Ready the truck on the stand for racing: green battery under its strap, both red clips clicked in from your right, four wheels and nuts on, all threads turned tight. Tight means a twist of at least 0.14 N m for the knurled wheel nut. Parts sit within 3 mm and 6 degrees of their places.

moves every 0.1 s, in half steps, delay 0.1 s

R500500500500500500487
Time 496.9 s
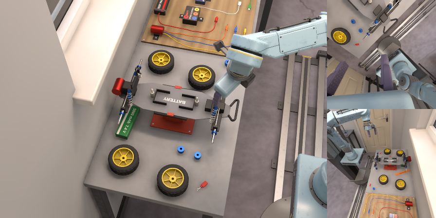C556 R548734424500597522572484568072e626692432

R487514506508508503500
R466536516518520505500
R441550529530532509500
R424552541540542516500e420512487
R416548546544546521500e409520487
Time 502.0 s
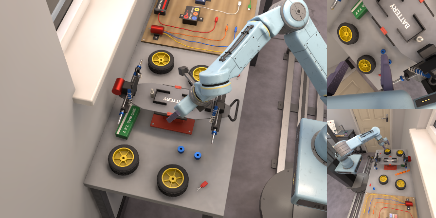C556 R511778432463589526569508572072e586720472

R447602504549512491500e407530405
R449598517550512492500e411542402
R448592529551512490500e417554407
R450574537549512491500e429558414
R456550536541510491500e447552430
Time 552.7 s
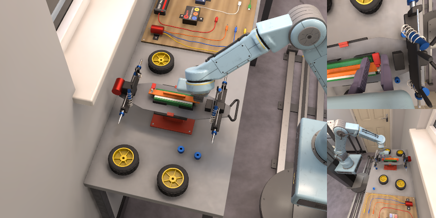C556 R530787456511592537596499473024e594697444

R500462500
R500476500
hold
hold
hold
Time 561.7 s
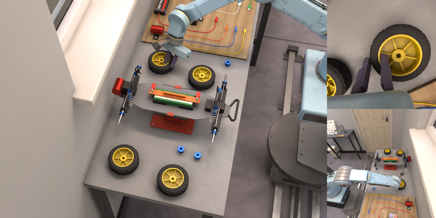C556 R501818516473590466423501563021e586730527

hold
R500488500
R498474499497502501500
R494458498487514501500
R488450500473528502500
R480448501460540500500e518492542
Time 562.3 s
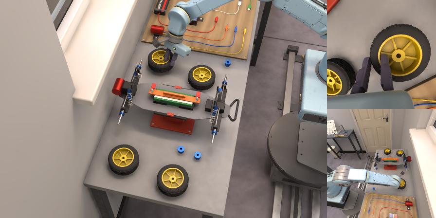C556 R501813515471589464425503566021e587728528

R473450502452544500500
R471456501448544500500
R469462499444542498500
R469466499442540494500
R469470499439536492500
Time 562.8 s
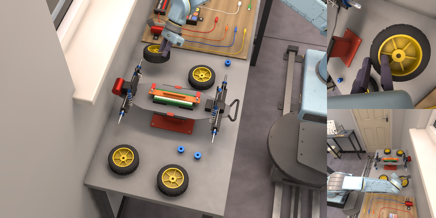C556 R494800515453568444456537582021e591728539

R473472497437532491500
R473474497438528489500
R475474494437524488500
R475476494435520487500
R475478494433516486500
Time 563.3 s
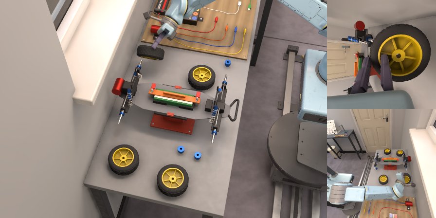C556 R486792514440536429484582555021e590738548

R475478491436512485500
R475478491443508485500e488550511
R477480492453504489500
R488488497473502494500
hold
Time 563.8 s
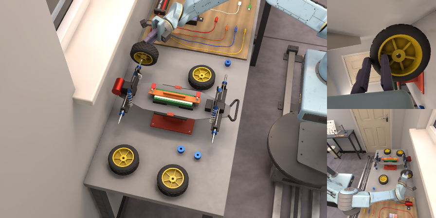C556 R479787513434503425500600504021e587751552

hold
R500500500
hold
R499500497
R500500493
R499500490
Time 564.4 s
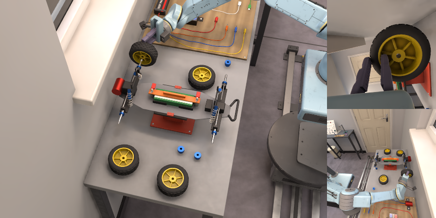C556 R479786512434500425501600500021e587752552

R498500492
R498500492
R496500491
R498500489
R496500491
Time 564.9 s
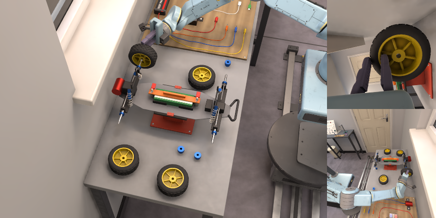C556 R478786509434500425501600500021e586752551

R498500492
R498500489
R498500489
R498500489
R496498491
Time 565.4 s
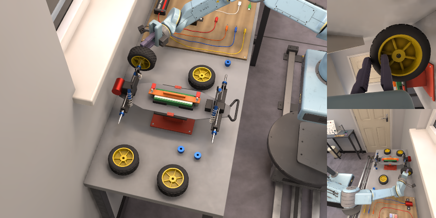C556 R478786507434500425501600500021e585752550

R498498489
R498500489
R499500490
R496500491
R496500491
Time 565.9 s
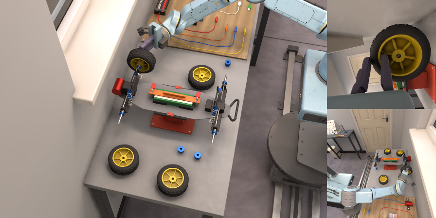C556 R477786503434500425501600500021e584752548

R498500489
R499500490
R498498489
R496500491
R498500489
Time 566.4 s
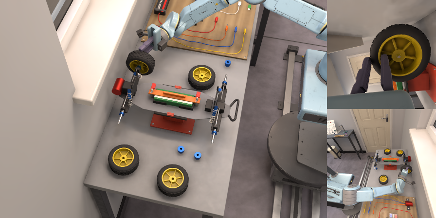C556 R476786501434500425501600500021e584752547

R498500489
R498498489
R498500489
R498500489499500502500
R500500500500500500500
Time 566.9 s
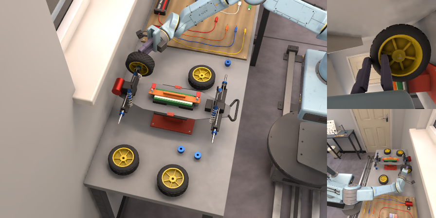C556 R476786500434501425501600500020e583752546

hold
hold
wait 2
R499500497500500500510
R501502498500500500508
R500502500
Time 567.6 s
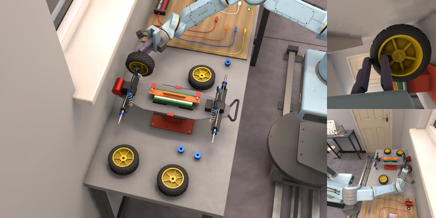C556 R476786500434501425501600500021e583752546

hold
hold
R500502500
R501504503
R504504517
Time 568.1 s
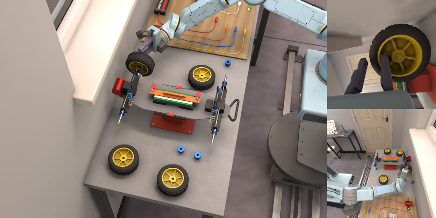C556 R476787500434501425501600500029e583752546

R508502531
R510500540
R510500537
R507500523
hold
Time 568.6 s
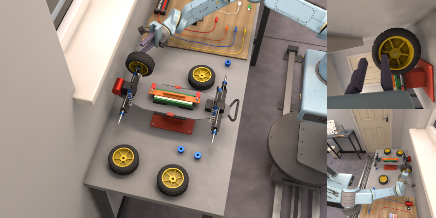C556 R478787507434501425501600500029e585752550

hold
hold
hold
R499500502
R501500503
R501500503
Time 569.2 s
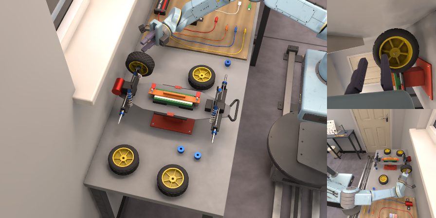C556 R478787508434501425501600500029e586752550

hold
hold
hold
R528502497500500500509
R559504493
R586506488502498501500
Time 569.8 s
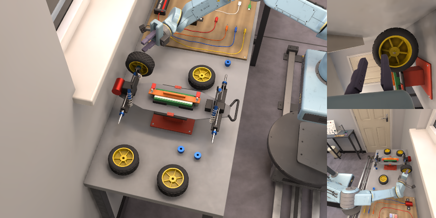C556 R480788508434501425501600500029e587750552

R601514479508498503500
R615522472527494513500e559454549
R621530466549488524500e558452539
R612538465557482529500e546456525
R611544464562476533500e540458516
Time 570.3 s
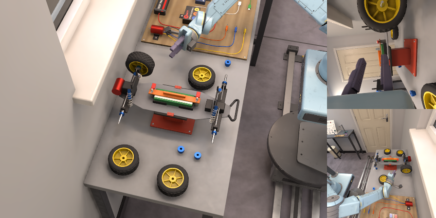C556 R508792502436509424491598519037e601738564

R605548465562474533500e532466509
R602550463559472533500e526472504
R600552455558468532500e516480501
R594552449554466530500e505488496
R579550439545466526500
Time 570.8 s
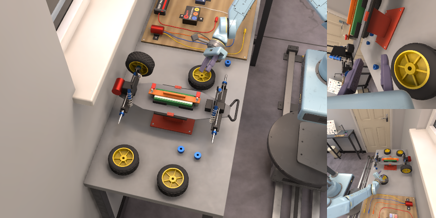C556 R536804492448535422455566560038e610730567

R565544428538468522500e467476443
R546538420533474519500e452458408
R527526417525478516500e450464399
R513516439515486510500e465480428
R504508472e485492467
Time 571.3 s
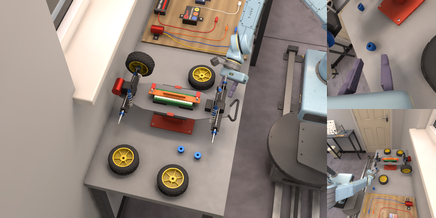C556 R551815473460552425428532561038e601723551

hold
hold
R498500496
R491512480
R484524466
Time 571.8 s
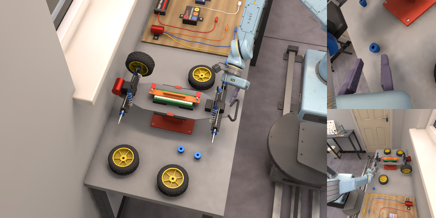C556 R552816469460554425426530560038e599723547

R482524465
R487518473
R489516476
R488516478500500500480
R496508483
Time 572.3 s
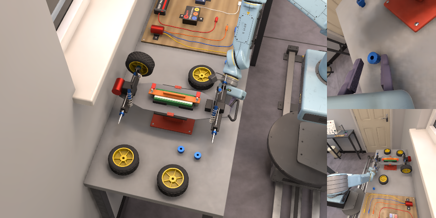C556 R548822461461554425426530560038e592727538

R505500492
hold
hold
hold
hold
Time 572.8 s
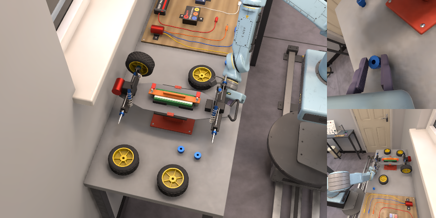C556 R548823458461554425426530560026e591727536

hold
R502496511
R507494523
R510494533
R511498538e518504542
R514500542
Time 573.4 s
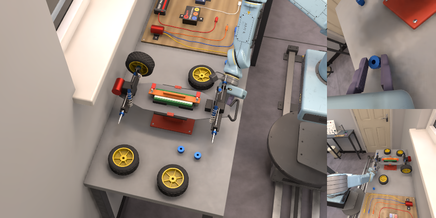C556 R550822465460554425426530561026e594726542

R515500543
R518500542
R519500545
R520500546
R521500545e529504547
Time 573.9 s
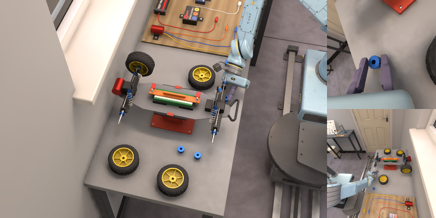C556 R554821476460553425426530560026e599726551

R525500542
R526500538
R525500535
R524502532
R523504527
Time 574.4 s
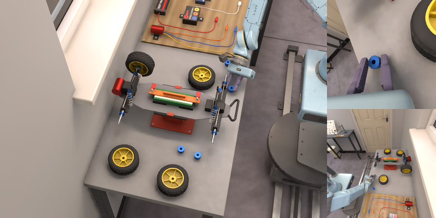C556 R561821487460553425426530560026e607726561

R519506519501500498511
R511504512
R504502505
hold
hold
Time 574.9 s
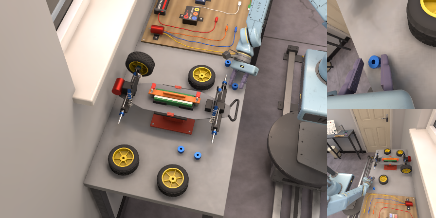C556 R564822490461554425426530561037e610726564

R495502504
R491504506
hold
hold
hold
